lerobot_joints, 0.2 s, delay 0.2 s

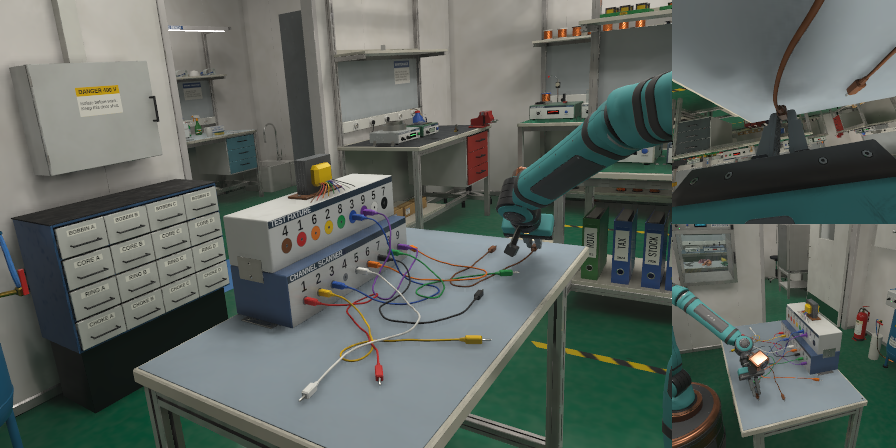R joints 34 -4 125 -59 36 86, 511 -440 44, 16 -72 -67, 98 22 0, 12. Camera -41 804 481, 68 -68 -26, -72 -69 -9
{"j1.pos": 34.0, "j2.pos": -4.2, "j3.pos": 124.8, "j4.pos": -59.0, "j5.pos": 36.2, "j6.pos": 85.9, "grip.pos": 11}

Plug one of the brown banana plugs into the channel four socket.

{"j1.pos": 39.6, "j2.pos": -19.8, "j3.pos": 133.9, "j4.pos": -35.6, "j5.pos": 23.7, "j6.pos": 46.2, "grip.pos": 0}
